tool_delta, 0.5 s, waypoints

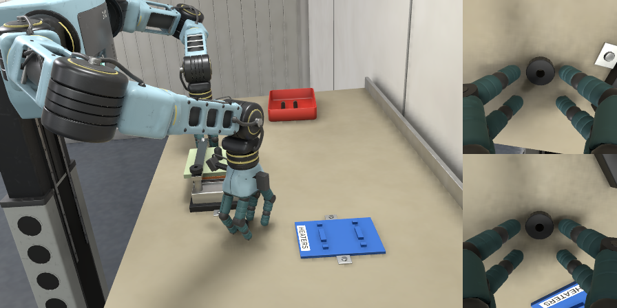R -14 510 760, 0 100 0, 64 0 77, 37, tips 19 -27 131, 19 26 131, -19 26 131, -19 -27 131. L -116 510 1151, -1 100 0, 21 1 -98, 37, tips 19 26 131, 19 -27 131, -19 -26 131, -19 26 131. Base. Camera 530, -4 42 91, 100 9 0

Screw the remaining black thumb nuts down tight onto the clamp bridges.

R500500503500500500489t500505500i500494500m500494501r500504500 L500500503500500500487t500495500i500506500m500505500r500496500
